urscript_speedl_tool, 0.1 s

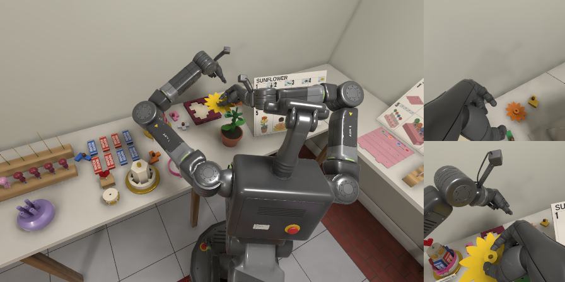R 90 608 729, -70 70 10, 13 -1 99, 11, tips 16 27 125, 15 63 126, 7 44 66, -10 42 59, -21 41 54. L 108 641 945, 57 81 14, 24 -1 -97, 24, tips 15 -20 125, 15 -74 126, 7 -43 74, -10 -40 66, -21 -39 59. Base. Camera 886, 7 76 64, 100 -8 0

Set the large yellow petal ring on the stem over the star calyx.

speedl(in_tool([-0.154, 0.074, -0.115, -0.07, -0.01, 0.12]), a=5) # right
rq_move(255) # right
set_thumb([0.000, 0.000, 0.000]) # right
set_index([0.000, 0.000, 0.000]) # right
set_middle([0.000, 0.000, 0.000]) # right
set_ring([0.000, 0.000, 0.000]) # right
set_little([0.000, 0.000, 0.000]) # right
speedl(in_tool([0.000, 0.000, 0.000, 0.00, 0.00, 0.00]), a=5) # left
rq_move(192) # left
set_thumb([0.000, 0.000, 0.000]) # left
set_index([0.000, 0.000, 0.000]) # left
set_middle([0.000, 0.000, 0.000]) # left
set_ring([0.000, 0.000, 0.000]) # left
set_little([0.000, 0.000, 0.000]) # left
set_base([0.000, 0.000, 0.00])
